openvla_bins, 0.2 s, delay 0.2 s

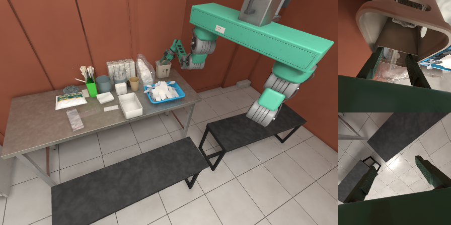R 770 -198 1191, -8 62 78, 100 8 5, 104. L -78 -490 1656, -64 64 43, 33 73 -59, 59. Base. Camera 988, 9 -70 -71

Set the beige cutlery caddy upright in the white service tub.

128 128 128 128 128 128 255 131 124 125 128 128 128 147 128 128 128
